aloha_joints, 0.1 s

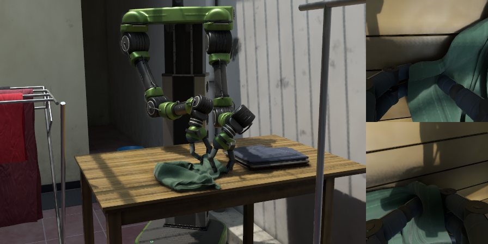R joints -51 28 76 -26 -102 -75, 463 228 835, -2 32 -95, -55 79 28, 0, tips 0 -11 145, 12 7 147, -12 5 147. L joints 22 13 94 47 -95 107, 556 313 820, 8 -10 -99, 50 -86 13, 26, tips 0 21 146, 12 -22 147, -12 -22 147. Torso joints 588. Base. Camera 2207 588 1328, -95 -25 -18, -25 97 -1
[0.392, 0.219, 1.642, 0.818, -1.661, 1.861, 0.21, 0.000, 0.021, 0.146, 0.012, -0.022, 0.147, -0.012, -0.022, 0.147, -0.896, 0.496, 1.328, -0.455, -1.788, -1.308, 0.00, 0.000, -0.011, 0.145, 0.012, 0.007, 0.147, -0.012, 0.005, 0.147, 0.588, 0.000, 0.000, 0.000]

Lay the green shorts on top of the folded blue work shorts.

[0.391, 0.216, 1.637, 0.835, -1.647, 1.857, 0.13, 0.000, 0.016, 0.146, 0.012, -0.016, 0.147, -0.012, -0.017, 0.147, -0.895, 0.496, 1.328, -0.454, -1.788, -1.308, 0.00, 0.000, 0.005, 0.138, 0.012, -0.005, 0.141, -0.012, -0.009, 0.140, 0.588, 0.000, 0.000, 0.000]
